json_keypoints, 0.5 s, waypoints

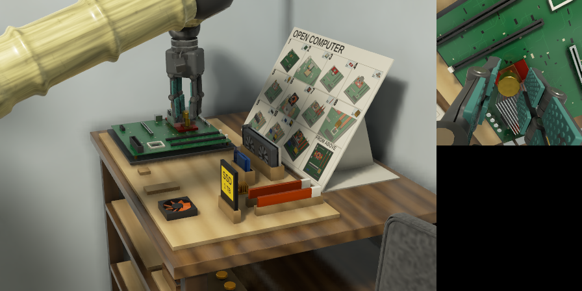R 850 -45 94, 0 0 -100, -32 95 0, 31. Camera -215 -1077 544, 71 62 -35, 66 -76 -1
{"arm": {"points": [849.2, -44.5, 214.3, 857.7, -69.2, 94.4, 841.4, -20.5, 94.2]}}

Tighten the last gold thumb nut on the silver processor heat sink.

{"arm": {"points": [849.5, -45.2, 214.5, 853.0, -55.0, 94.5, 846.8, -36.0, 94.4]}}
